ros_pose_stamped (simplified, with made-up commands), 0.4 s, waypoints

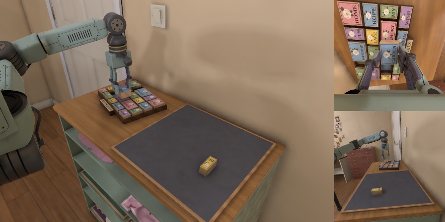R 720 134 99, -1 -1 -100, -92 38 0, 45. Base. Camera 107 -429 494, 73 42 -53, 50 -87 0
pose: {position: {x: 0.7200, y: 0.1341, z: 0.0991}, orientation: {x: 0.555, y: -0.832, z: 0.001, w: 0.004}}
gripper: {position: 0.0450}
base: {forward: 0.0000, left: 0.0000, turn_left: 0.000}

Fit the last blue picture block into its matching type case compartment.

pose: {position: {x: 0.7625, y: 0.2068, z: 0.0851}, orientation: {x: 0.533, y: -0.846, z: -0.002, w: -0.001}}
gripper: {position: 0.0352}
base: {forward: -0.0001, left: 0.0000, turn_left: 0.000}
